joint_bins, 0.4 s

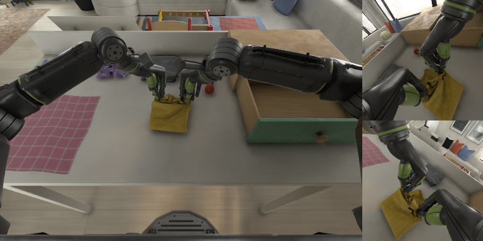R joints 84 32 -87 105 66 -64 61, 488 -14 957, -17 17 -97, 93 35 -10, 0, tips 13 44 124, 22 53 126, 4 57 125, -13 47 122, -28 49 109. L joints 71 37 -67 97 77 -70 22, 506 73 956, -22 -10 -97, -78 62 11, 0, tips 14 -41 125, 21 -50 126, 6 -52 125, -12 -47 122, -27 -49 109. Torso joints 415. Base. Head 0 54. Camera 97 0 1374, 59 0 -81, 0 -100 0

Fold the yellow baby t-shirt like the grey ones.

121 117 133 82 168 130 88 0 128 128 128 128 128 128 128 128 128 128 128 128 128 128 128 133 102 125 71 149 112 102 0 128 128 128 128 128 128 128 128 128 128 128 128 128 128 128 128 128 128 128 128 128
